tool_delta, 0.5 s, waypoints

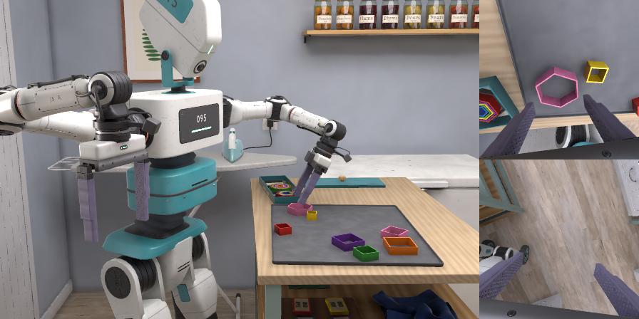R -234 322 931, 0 100 0, -50 0 -87, 128. L 204 496 1712, -45 89 -3, 7 1 -100, 87. Base. Camera 1418, 0 21 98, 100 1 0

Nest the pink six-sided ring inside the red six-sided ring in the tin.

R500500500 L510500519500500500500 B500500500
